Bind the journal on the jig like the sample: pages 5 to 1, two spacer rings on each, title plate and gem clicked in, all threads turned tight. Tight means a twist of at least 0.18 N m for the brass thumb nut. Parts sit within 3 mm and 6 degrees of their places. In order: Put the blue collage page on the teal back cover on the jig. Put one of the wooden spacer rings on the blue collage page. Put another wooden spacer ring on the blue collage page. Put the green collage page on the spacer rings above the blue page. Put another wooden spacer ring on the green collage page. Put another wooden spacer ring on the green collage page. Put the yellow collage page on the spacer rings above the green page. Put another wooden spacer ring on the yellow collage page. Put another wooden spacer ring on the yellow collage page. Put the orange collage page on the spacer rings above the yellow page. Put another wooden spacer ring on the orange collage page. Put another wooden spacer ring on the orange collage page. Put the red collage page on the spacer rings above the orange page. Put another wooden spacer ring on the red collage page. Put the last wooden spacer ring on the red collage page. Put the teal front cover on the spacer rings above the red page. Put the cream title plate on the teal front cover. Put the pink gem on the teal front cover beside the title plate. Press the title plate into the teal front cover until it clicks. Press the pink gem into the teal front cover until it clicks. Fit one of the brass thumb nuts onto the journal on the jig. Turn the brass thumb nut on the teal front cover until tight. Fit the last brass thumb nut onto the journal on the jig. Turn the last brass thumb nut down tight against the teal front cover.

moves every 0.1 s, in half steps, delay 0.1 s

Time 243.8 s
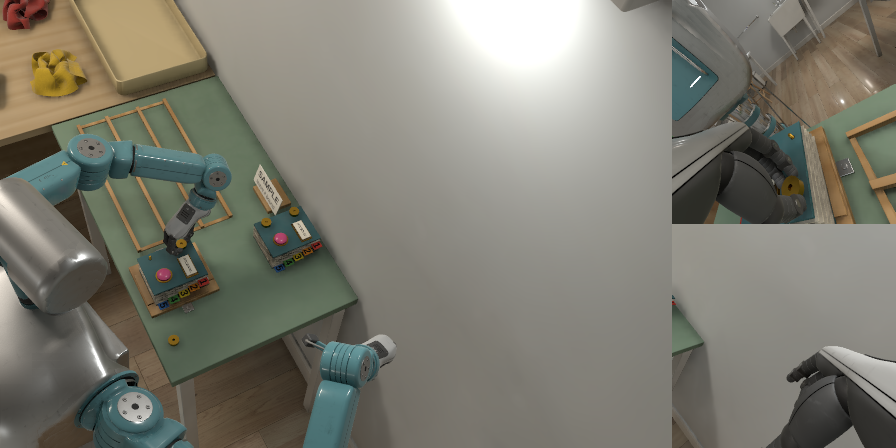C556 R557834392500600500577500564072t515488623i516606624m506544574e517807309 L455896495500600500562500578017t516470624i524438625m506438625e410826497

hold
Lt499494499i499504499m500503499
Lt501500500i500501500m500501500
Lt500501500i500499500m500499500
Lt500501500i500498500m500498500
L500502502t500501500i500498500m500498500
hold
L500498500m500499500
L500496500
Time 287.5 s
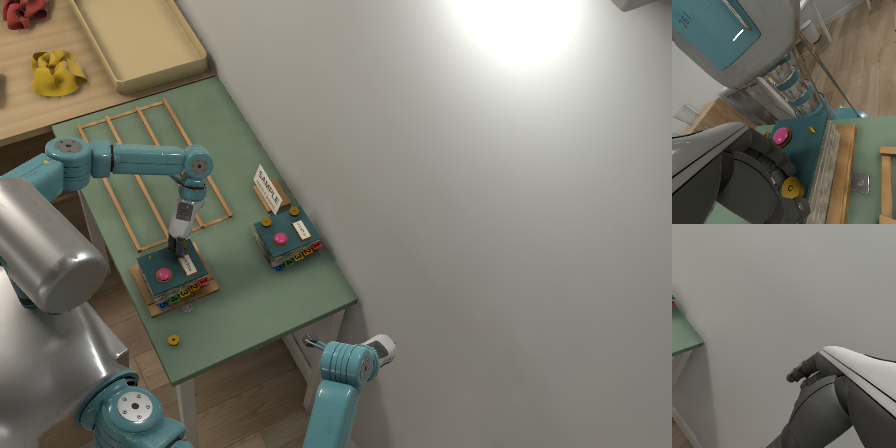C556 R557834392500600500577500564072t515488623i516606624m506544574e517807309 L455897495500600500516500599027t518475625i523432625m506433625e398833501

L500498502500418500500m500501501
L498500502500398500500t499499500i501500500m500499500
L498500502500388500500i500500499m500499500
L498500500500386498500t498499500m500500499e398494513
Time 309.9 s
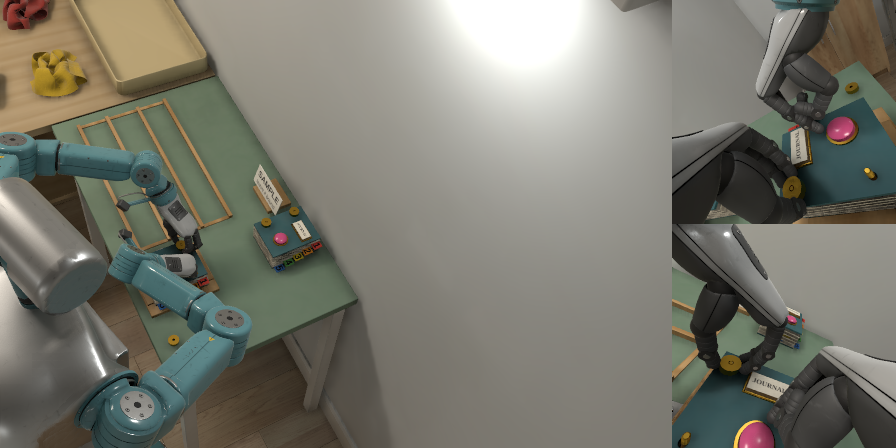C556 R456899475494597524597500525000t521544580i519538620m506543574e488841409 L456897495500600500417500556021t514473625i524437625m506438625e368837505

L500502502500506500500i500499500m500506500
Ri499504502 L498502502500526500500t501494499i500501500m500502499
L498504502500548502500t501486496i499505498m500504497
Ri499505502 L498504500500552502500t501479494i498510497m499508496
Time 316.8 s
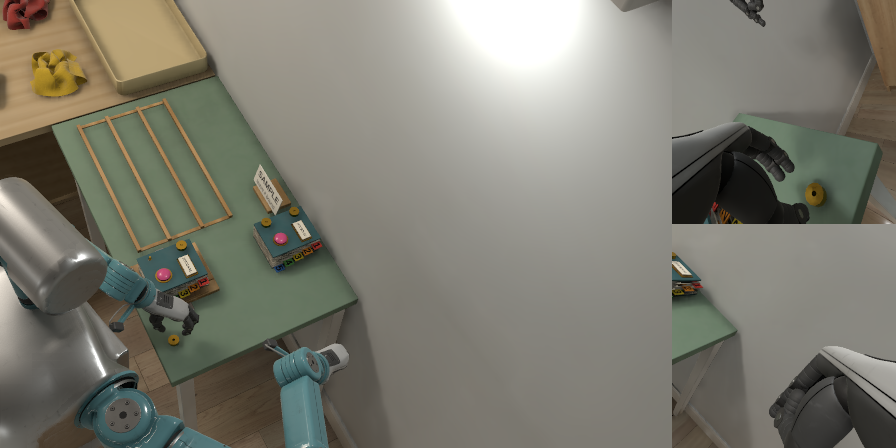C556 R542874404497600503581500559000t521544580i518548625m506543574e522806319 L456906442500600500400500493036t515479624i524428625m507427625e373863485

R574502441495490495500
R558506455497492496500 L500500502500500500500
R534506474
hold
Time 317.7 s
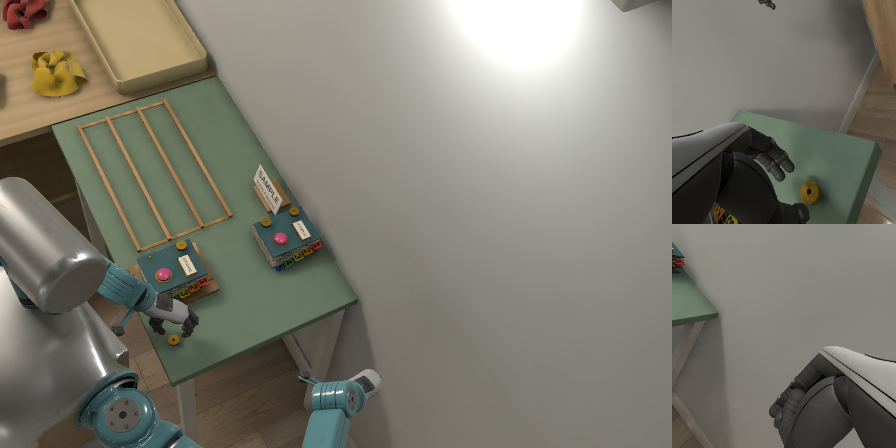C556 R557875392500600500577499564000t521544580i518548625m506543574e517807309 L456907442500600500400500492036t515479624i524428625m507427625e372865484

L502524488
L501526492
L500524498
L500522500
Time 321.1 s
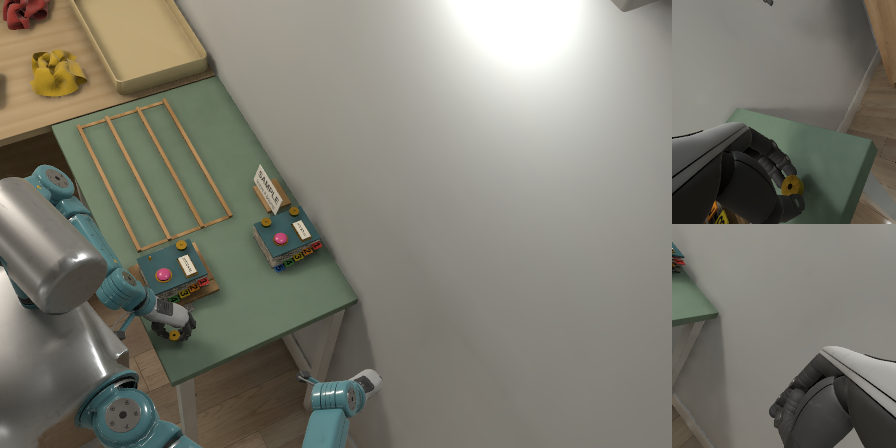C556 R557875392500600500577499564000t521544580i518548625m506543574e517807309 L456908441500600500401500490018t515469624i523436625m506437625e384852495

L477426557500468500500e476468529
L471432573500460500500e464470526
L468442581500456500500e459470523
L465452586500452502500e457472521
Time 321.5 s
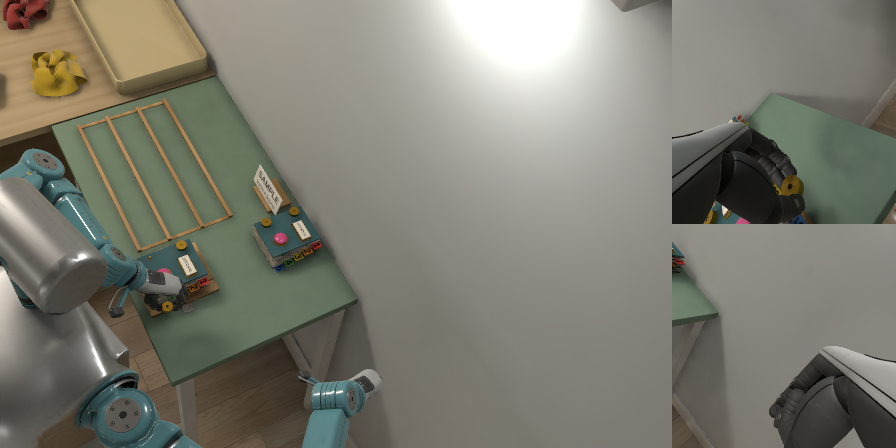C556 R557875392500600500577499564000t521544580i518548625m506543574e517807309 L451893454501600500406500466018t515469624i523436625m506437625e379846500

L465460588500448502500e457474519
L464466592502448500500e456474515
L464474592502448500500e454474512
L465486586500452500500
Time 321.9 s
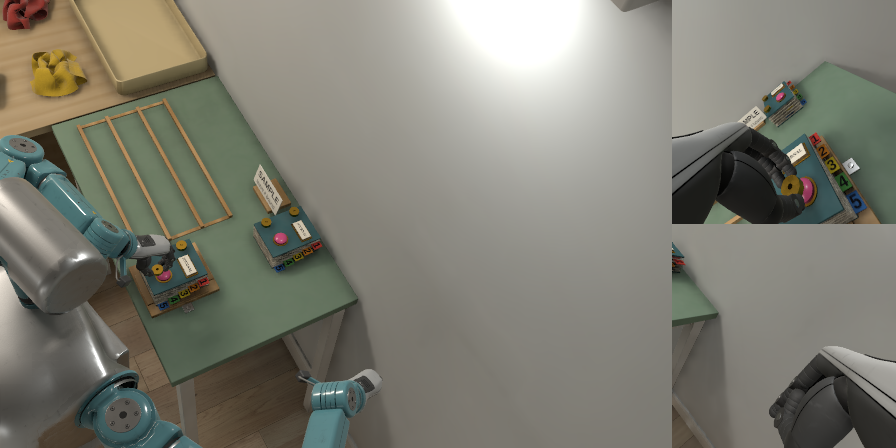C556 R557875392500600500577499563000t521544580i518548625m506543574e517807309 L443885473500600500424500434018t515469624i523436625m506437625e370840504

L471498573500458500500
L482512544502474502500
L494520519502490502500
L499514504
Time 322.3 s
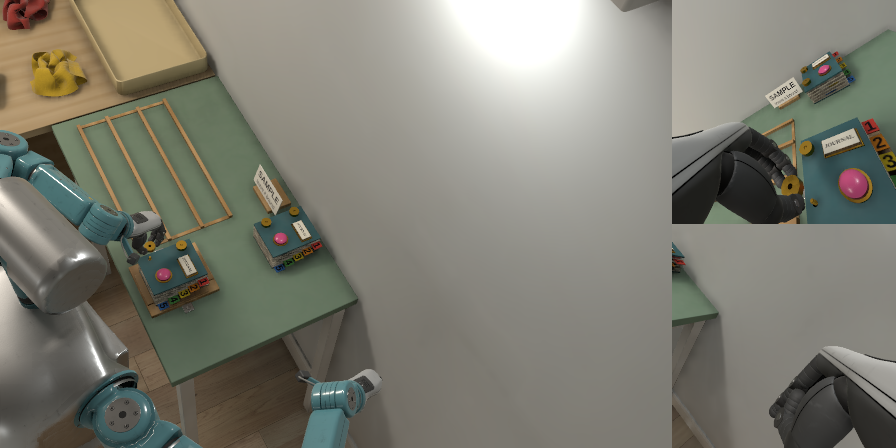C556 R557875392500600500577499563000t521544580i518548625m506543574e517807309 L438886485500600500443500418018t515469624i523436625m506437625e362837505

hold
hold
L498512498
L498524498
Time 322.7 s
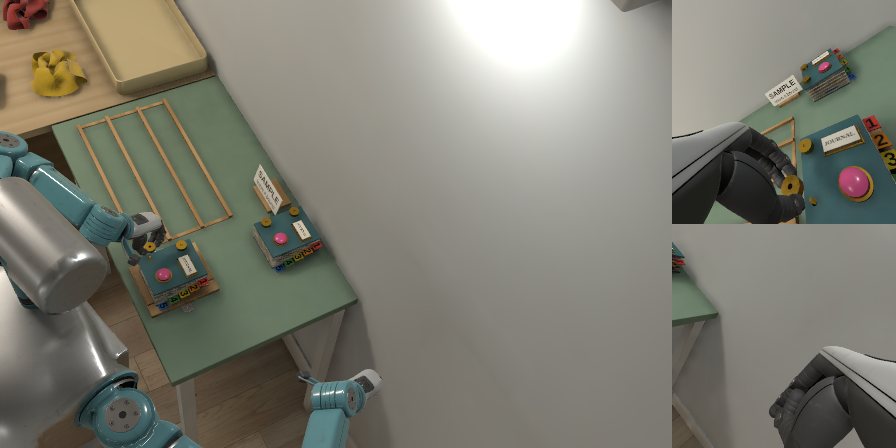C556 R557875392500600500577499563000t521544580i518548625m506543574e517807309 L438887486500600500443500418018t515469624i523436625m506437625e362837505

L498530498
L498528498
L498522498
L500514500
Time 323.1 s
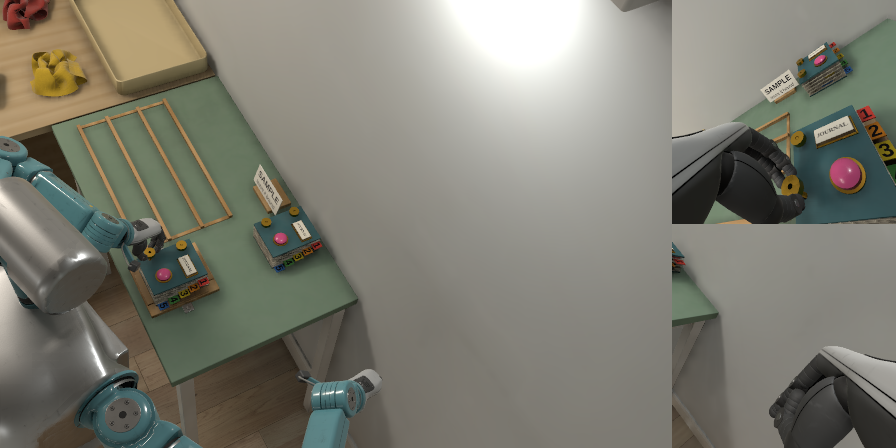C556 R557875392500600500577499563000t521544580i518548625m506543574e517807309 L438893485500600500443500418018t515469624i523436625m506437625e361840504

L500510500
L500510500
L498508500500498500500
hold
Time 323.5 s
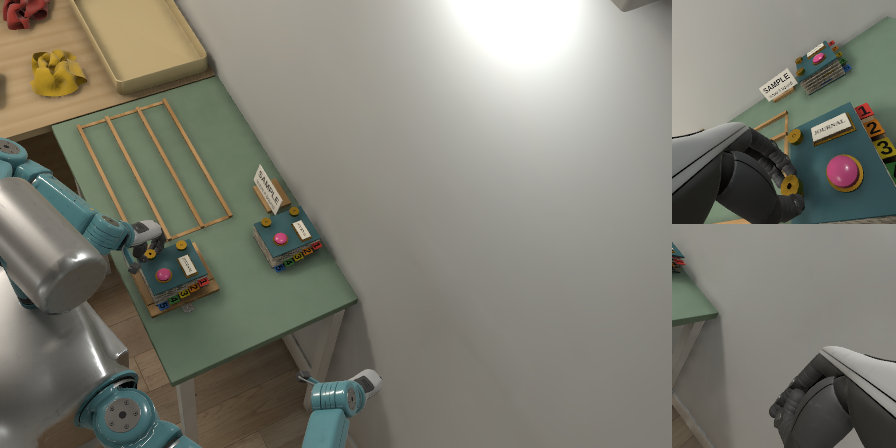C556 R557875392500600500577499563000t521544580i518548625m506543574e517807309 L438895485500600500443500418018t515469624i523436625m506437625e361841503

hold
L498500500
L498496500
L498498498
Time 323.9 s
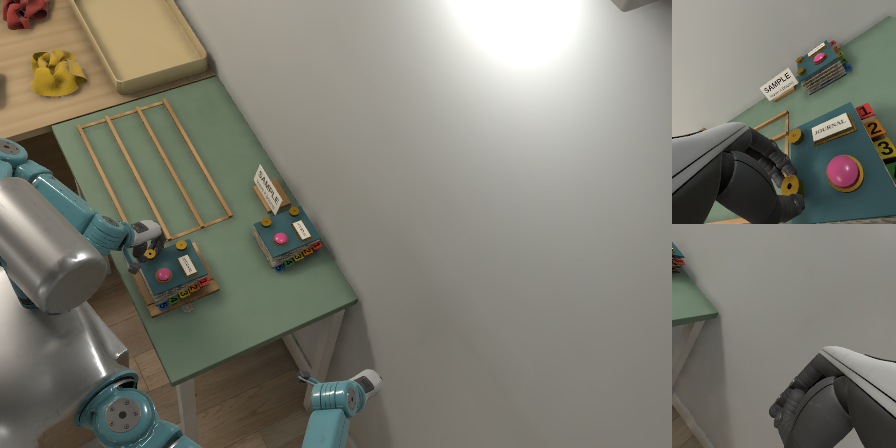C556 R557875392500600500577499563000t521544580i518548625m506543574e517807309 L438894485500600500444500417018t515469624i523436625m506437625e361841503

L499498496
L499504496
L500508498
Le501496504
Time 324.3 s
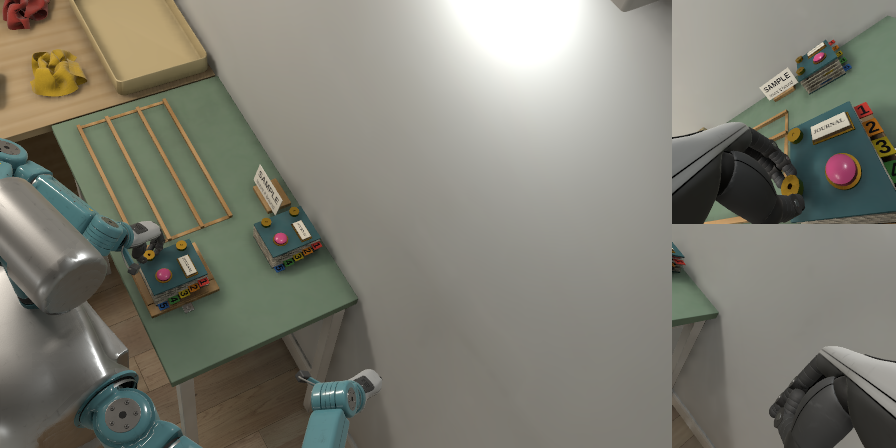C556 R557875392500600500577499564000t521544580i518548625m506543574e517807309 L437895485500600500444500417018t515469624i523436625m506437625e361841503

hold
hold
hold
L500504500
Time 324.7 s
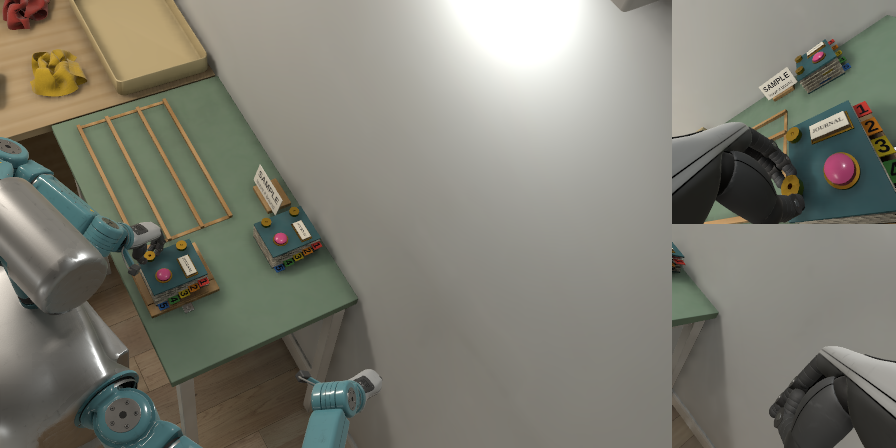C556 R557875392500600500577499564000t521544580i518548625m506543574e517807309 L437895485500600500444500417018t515469624i523436625m506437625e361841503

L500506500
L500506500t502488497
L498504500500506500500
L498502500500532500500
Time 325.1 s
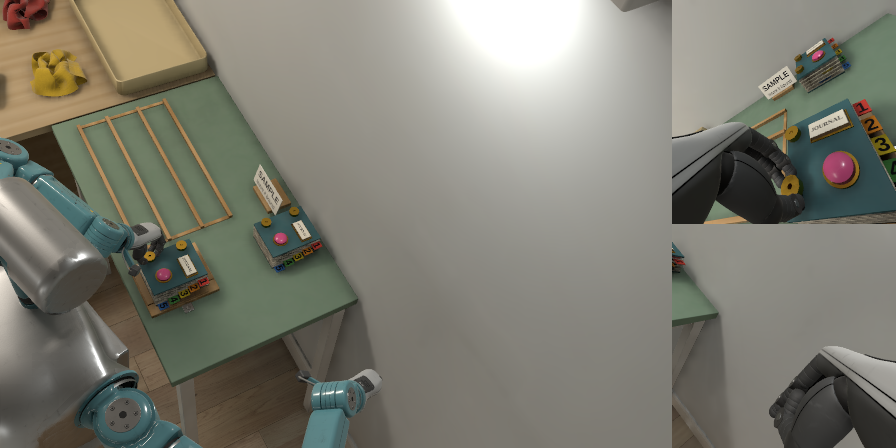C556 R557875392500600500577499563000t521544580i518548625m506543574e517807309 L437896485500600500443500418018t515469624i523436625m506437625e361841503

L500502500500562500500
L500502500498588500500
L500502500498602500500
L500504500498602500500e466436514
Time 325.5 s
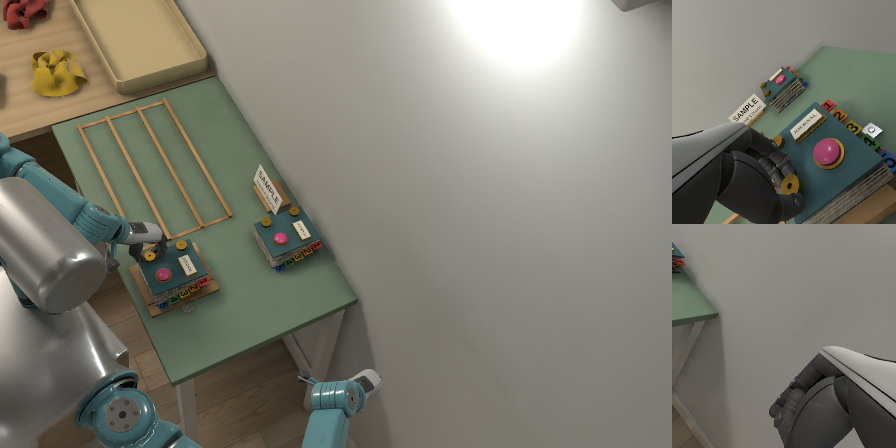C556 R557875392500600500577499564000t521544580i518548625m506543574e517807309 L437896485500600500412500453017t516468624i523435625m506437625e353834505

L500504498498598500500
L500502498498588500500e512446518
L500502498500576500500
L500502498500566500500
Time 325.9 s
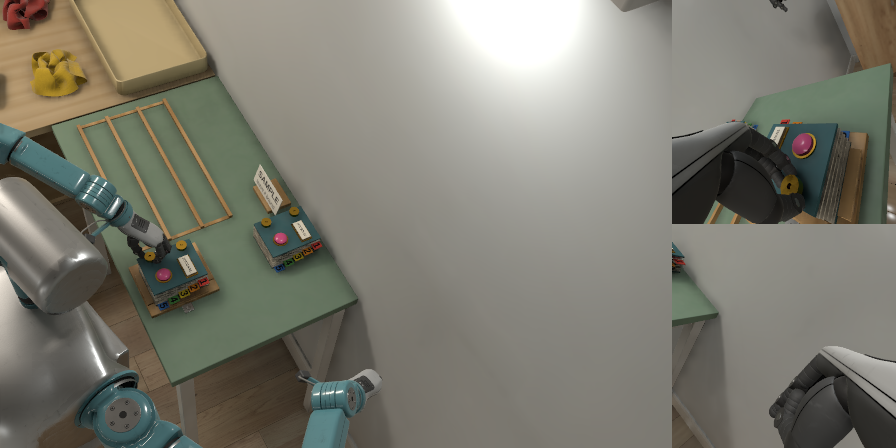C556 R557875392500600500577499563000t521544580i518548625m506543574e517807309 L437896485500600500402500518017t516469624i523436625m506437625e349822508

L500502500500566500500
L500502500500570502500
L500502498500574502500e534522502
L500502498498580500500
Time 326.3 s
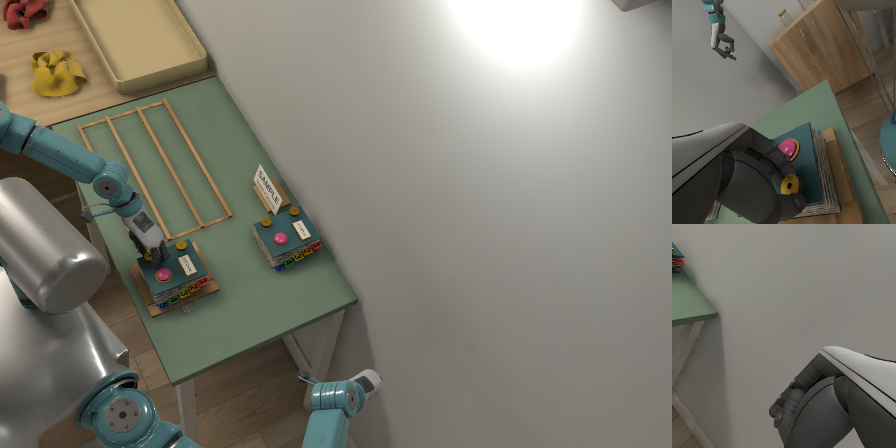C556 R557875392500600500577499563000t521544580i518548625m506543574e517807309 L438896485500600501422499562017t516469624i523435625m506437625e356817510

L500502498498592500500
L501502496500604502500
L501502496500610502500
L501502496500612502500t500489496m501505498e602508493
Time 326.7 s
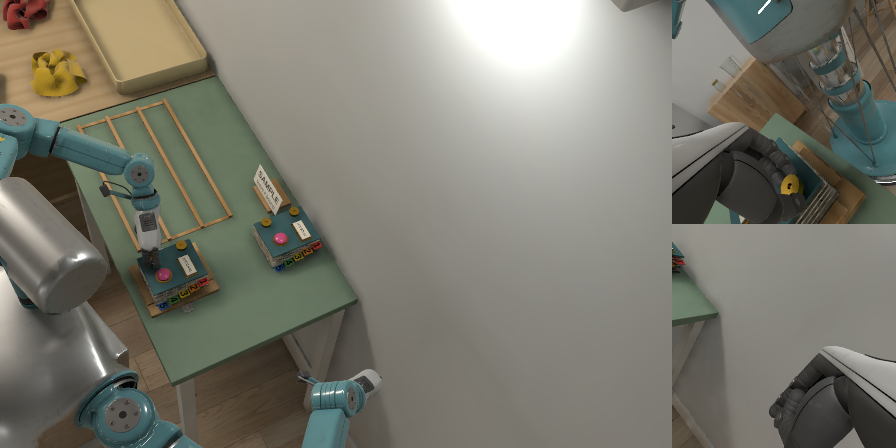C556 R557875392500600500577499563000t521544580i518548625m506543574e517807309 L438896485501600501478499597017t516469624i523436625m506437625e367823510

L501502496500614502500
L498502498500614502500
L498502498502612502500e589490479
L498502498502608502500
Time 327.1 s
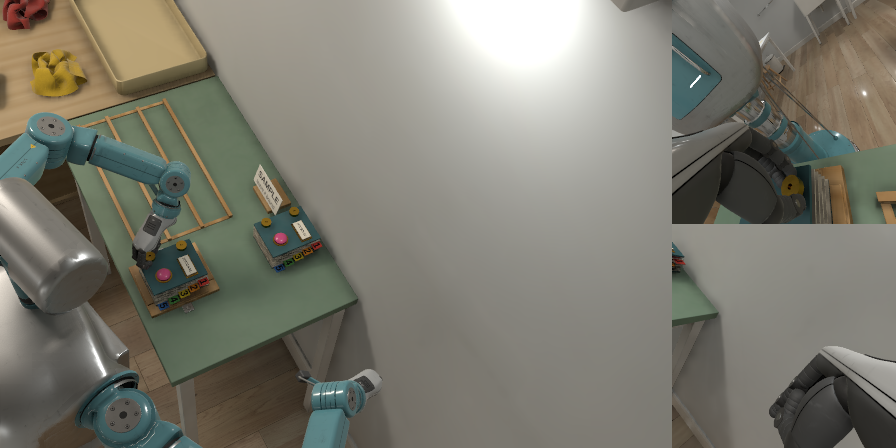C556 R557875392500600500577499563000t521544580i518548625m506543574e517807309 L438897485501600499555500584018t516470624i523436625m507438624e387824508

L498502498502596502500e563482480
L498502498502576502500
L500500500502542500500
hold
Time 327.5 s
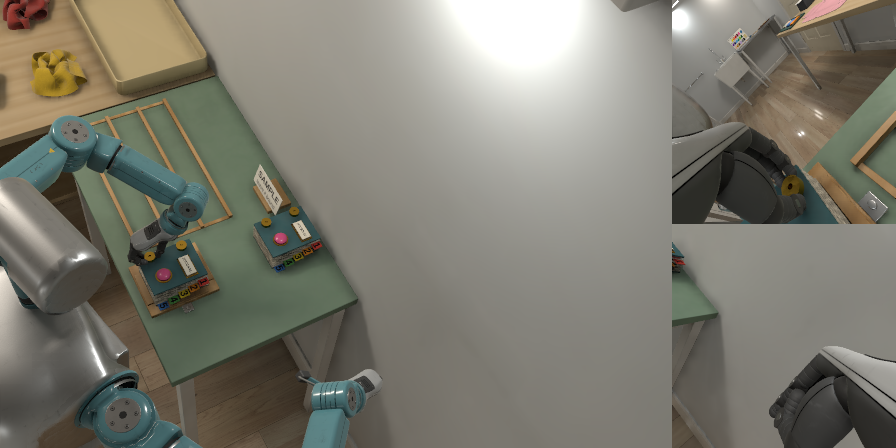C556 R557875392500600500577499563000t521544580i518548625m506543574e517807309 L438897485500600500593500537018t516470624i523436625m507438624e400821504

L500502500500502500500
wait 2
Lt499489497i499505499m500503499
Lt500495499i500502500m500501500
Lt500501500i500499500m500499500
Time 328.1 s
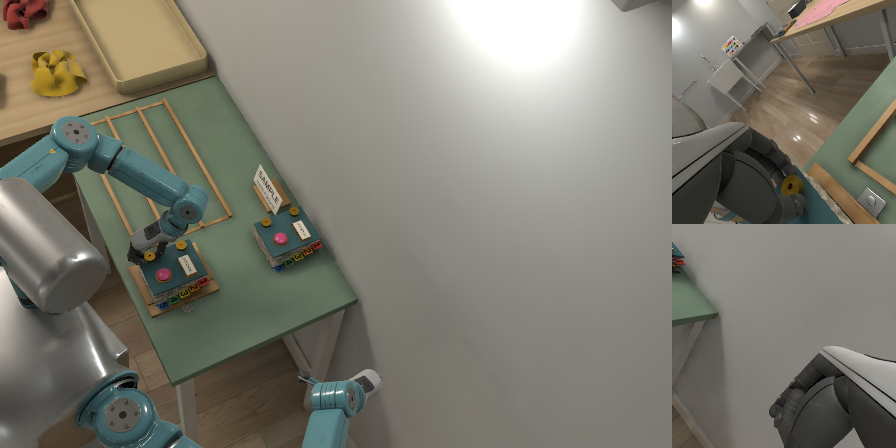C556 R557875392500600500577499563000t521544580i518548625m506543574e517807309 L438896485500600500594500534019t516471624i524435625m507437625e401821504

L500498500t500501500
L500496500500498500500t500501500m500499500
L498494500500474500500
L498492502500444500500
L498496502500416500500e453504518
L498498502500398500500
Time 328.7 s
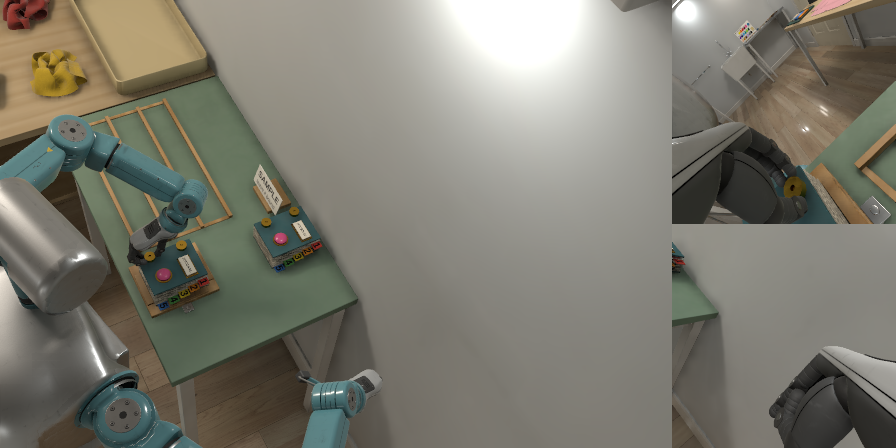C556 R557875392500600500577499563000t521544580i518548625m506543574e517807309 L438895485500600500586500552022t516472624i524435625m507436625e398821505

L500500502500390500500
L498500500500386500500t501498499e411500519
L498500500498386500500
L500500500498388500500
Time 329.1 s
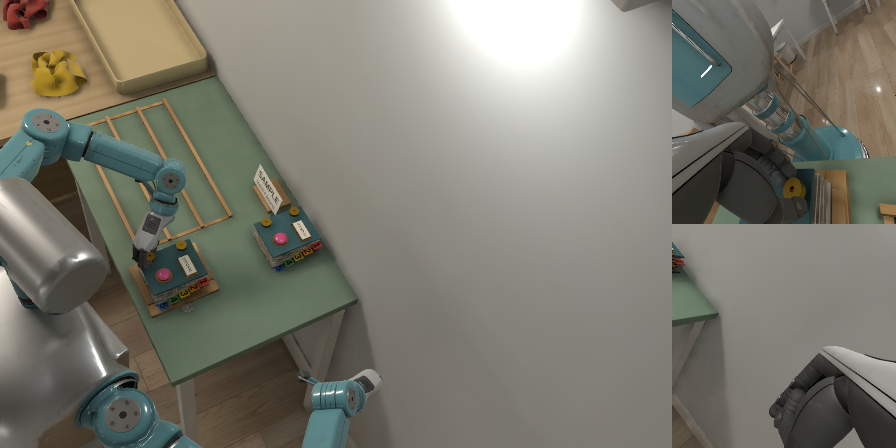C556 R557875392500600500577499564000t521544580i518548625m506543574e517807309 L438895485500600501526499597022t516472624i523435625m507436625e382822509

L498500500500388500500e401490505
L498500500500388498500
L500500500500402498500t500499500
L500500500500418498500m500502499e448482495
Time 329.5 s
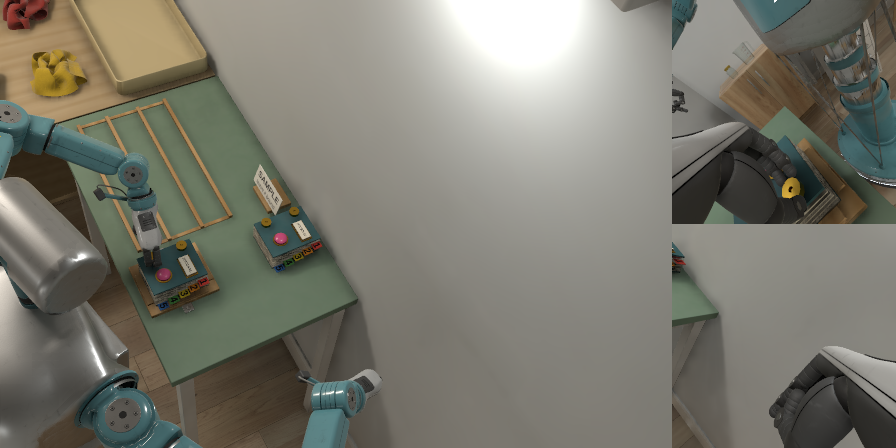C556 R557875392500600500577499564000t521544580i518548625m506543574e517807309 L438895485499600501447499585022t516472623i523435625m507435625e362820511

L500500500500426498500
L498500498498430500500
L498500498498430500500e461522487
L500500498500430500500m500502499e460546481
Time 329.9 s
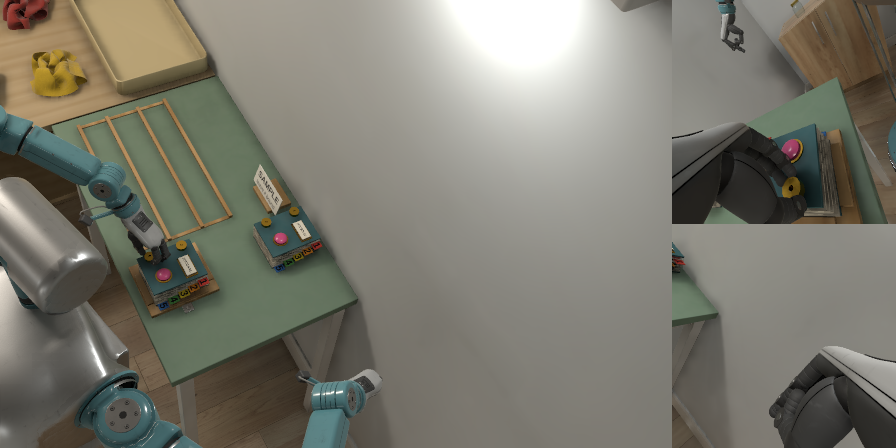C556 R557875392500600500577499563000t521544580i518548625m506543574e517807309 L437895485500600500410499544021t516471623i523435625m507435625e353817510

L500500500500424500500t500500501m500503499e463562475
L500500502500410500500e476576469
L499500504502398500500
L499500504502390498500m500504499
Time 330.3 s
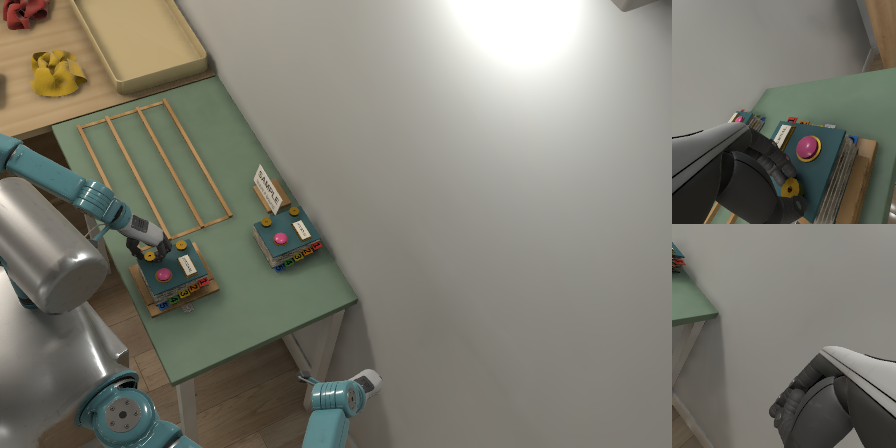C556 R557875392500600500577499564000t521544580i518548625m506543574e517807309 L438895484499600499401499490022t516472624i523435625m507435625e347829505

L500500502502392498500
L500504500502402500500m499504499
L500506500500422500500t499497499m499500500
L500506500500456502500t500490498i500503500m499501500
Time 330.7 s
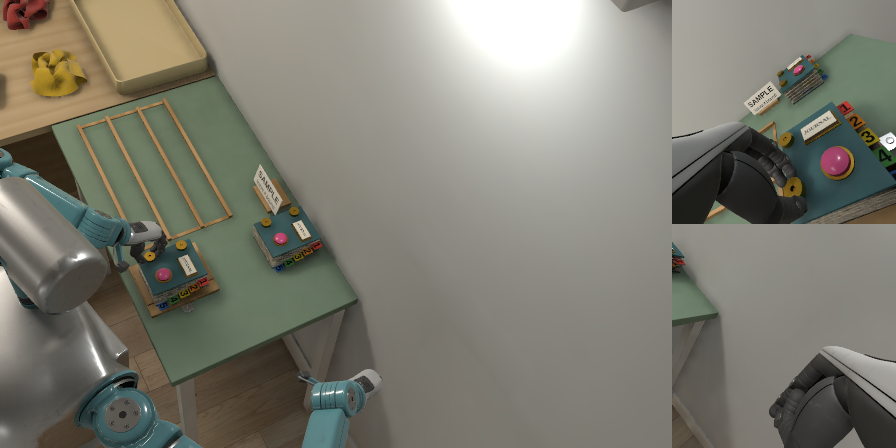C556 R557875392500600500577499563000t521544580i518548625m506543574e517807309 L438895485501600500434500425021t516472624i523435625m507437624e355845500

L500506500t501484496i499506499m500504499
L500504500i499506498m500506498
Lt501485496i499507498m500507498
hold
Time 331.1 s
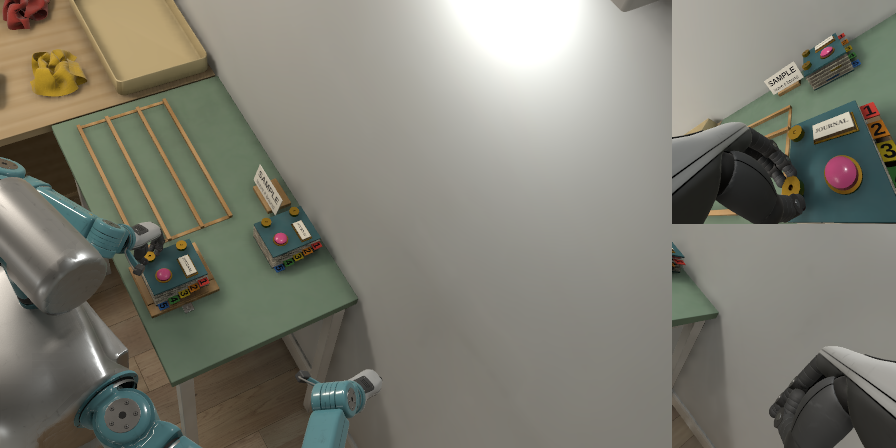C556 R557875392500600500577499563000t521544580i518548625m506543574e517807309 L438896485500600500450500413018t516469624i523437625m506436625e360849498

L500504500500510500500
L500504500500540500500
L500504500500572500500e449446524
L500504500500596502500
